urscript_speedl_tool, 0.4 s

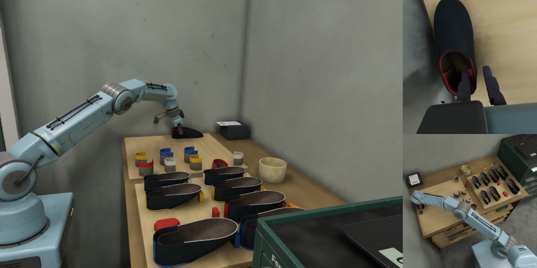R -97 365 1314, 30 94 17, 29 8 -95, 22. Camera 416, 1 28 96, 100 -3 0

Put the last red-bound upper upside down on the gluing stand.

speedl(in_tool([-0.001, 0.001, 0.001, 0.00, 0.00, 0.00]), a=5)
rq_move(230)
